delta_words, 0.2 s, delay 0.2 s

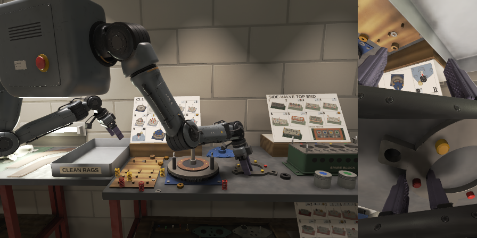R 319 410 863, 30 94 -19, 53 0 85, 32. L -338 259 1007, 38 87 32, -65 0 76, 94. Base. Camera 419, 0 18 98, 100 2 0

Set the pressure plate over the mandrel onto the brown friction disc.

R left 40 near 31 tipaway 0 close 32 L right 0 B500500500
